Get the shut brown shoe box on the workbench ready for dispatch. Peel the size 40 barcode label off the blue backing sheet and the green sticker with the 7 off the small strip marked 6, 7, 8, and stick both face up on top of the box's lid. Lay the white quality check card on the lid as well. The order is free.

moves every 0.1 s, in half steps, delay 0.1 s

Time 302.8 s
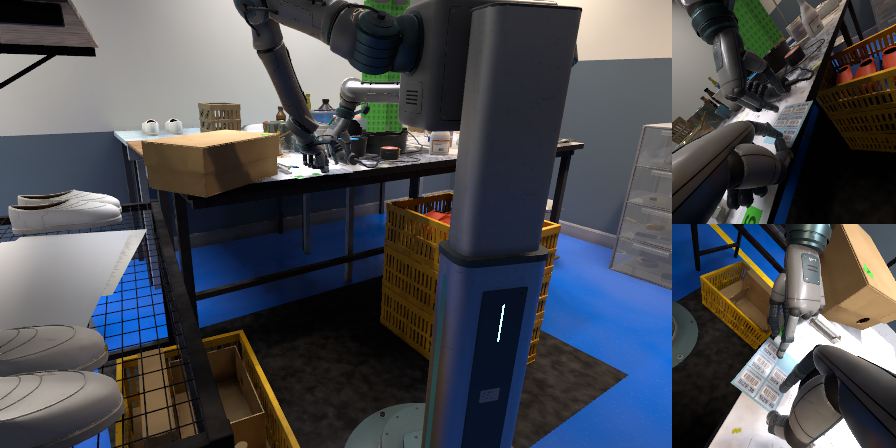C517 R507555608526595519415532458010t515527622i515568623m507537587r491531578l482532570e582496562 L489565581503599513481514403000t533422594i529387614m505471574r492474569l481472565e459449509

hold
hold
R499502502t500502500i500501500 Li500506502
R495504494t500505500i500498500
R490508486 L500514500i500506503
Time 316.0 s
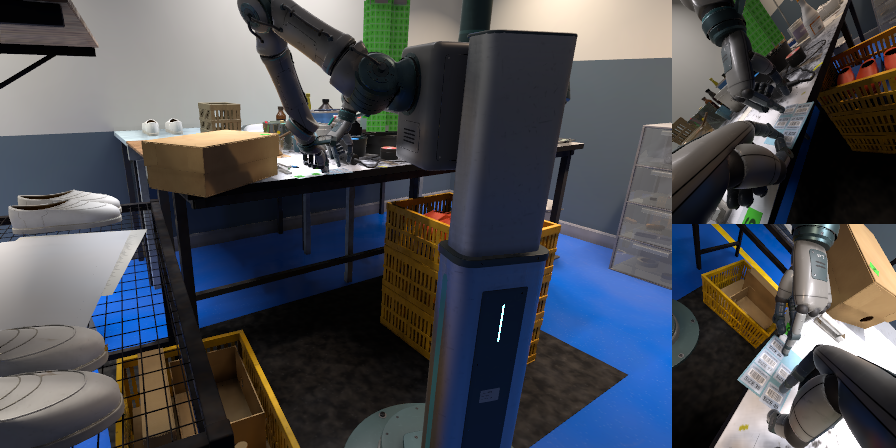C517 R509557608526595519415532458009t515528622i515567623m507536587r491531578l482532570e588509568 L489565581503599514481515403000t533422594i529390616m505471574r492474569l481472565e463454500

Re511470513
Re507470510
Re504470508
Re504472505
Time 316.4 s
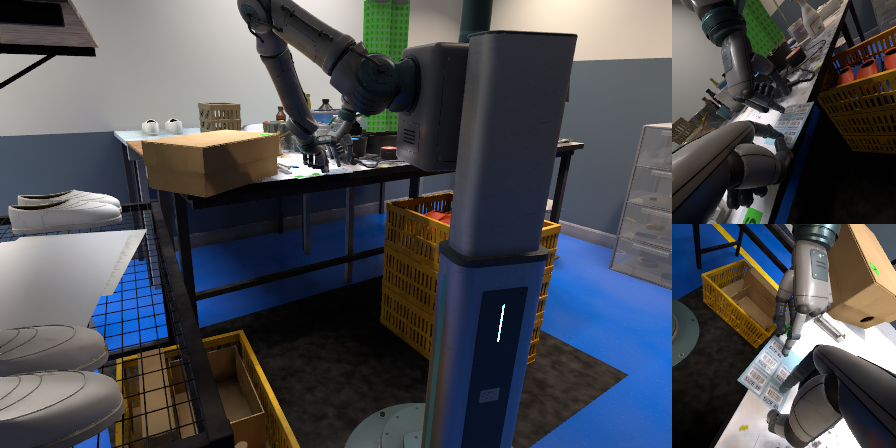C517 R509557608527594520415533458009t515528622i515567623m507536587r491531578l482532570e589504570 L489565581503599514481515403000t533422594i529390616m505471574r492474569l481472565e463455500

R499502502500500497500e494472501 Li499510503
R496502502501502488500e473476486
R492502501504502481500 Le512494521
R486502500506502477500
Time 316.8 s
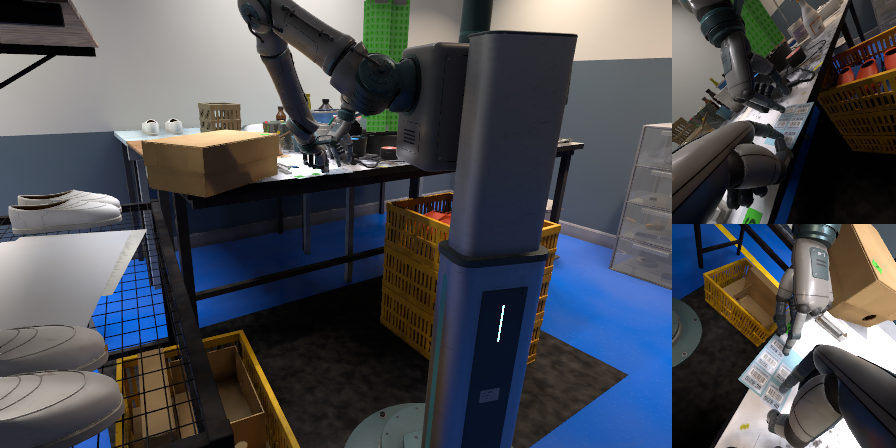C517 R509557608532592520417538459009t515528622i515567623m507536587r491531578l482532570e583498567 L489565581503599514481515403000t533422594i528390615m505471574r492474569l481472565e464455500

R487504498507500480500
R494508498504500488500
R499506502 Li500510504
R500506503 L498516499i500511504
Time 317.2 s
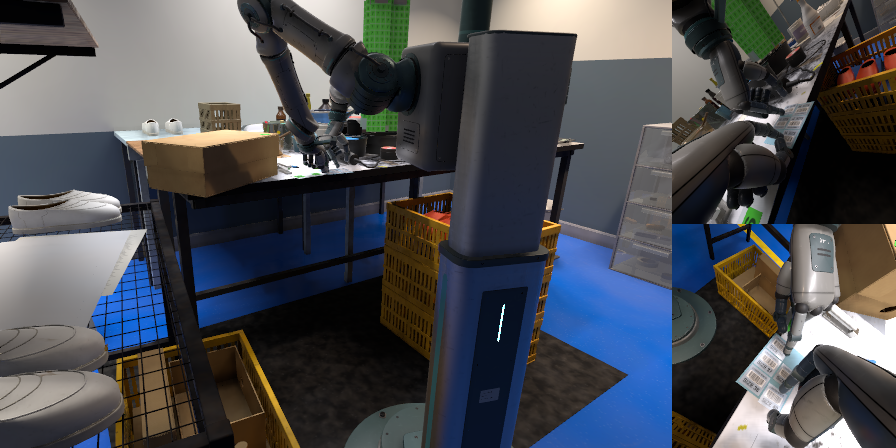C517 R508557607543587523422548461009t515528622i515567623m507536587r491531578l482532570e573498559 L489565581503599514481515403000t533422594i529389615m505471574r492474569l481472565e464454500

hold
hold
hold
R498504503
